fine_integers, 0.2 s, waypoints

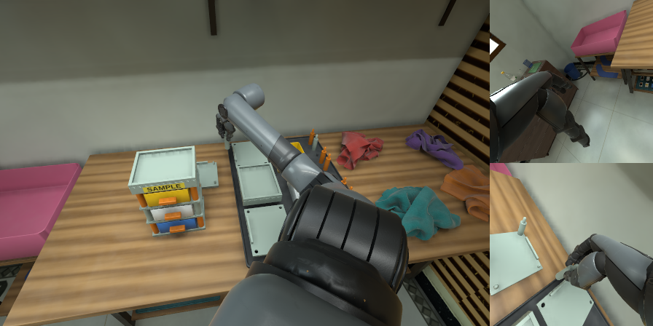R 497 -660 145, 3 -2 -100, 92 -40 3, 8, tips 17 36 123, 25 61 124, 6 59 124, -14 43 56. L 427 269 244, 0 0 -100, -100 0 0, 96, tips 17 13 122, 29 -106 123, 6 -107 125, -18 -107 121. Base. Head -61 42. Camera 91 -73 654, 36 -65 -67, -87 -49 0
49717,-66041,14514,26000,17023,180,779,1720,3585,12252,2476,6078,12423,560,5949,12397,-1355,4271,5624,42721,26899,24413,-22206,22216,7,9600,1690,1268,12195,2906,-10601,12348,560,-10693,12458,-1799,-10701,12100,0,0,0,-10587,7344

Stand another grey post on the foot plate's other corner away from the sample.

52757,-63673,12893,24606,18858,209,0,2082,6179,11061,2375,4569,11819,560,4561,11701,-1342,4251,5649,42721,26899,24408,-22210,22219,5,9600,1690,1268,12195,2906,-10601,12348,560,-10693,12458,-1799,-10701,12100,-30,-1,4,-10582,7345
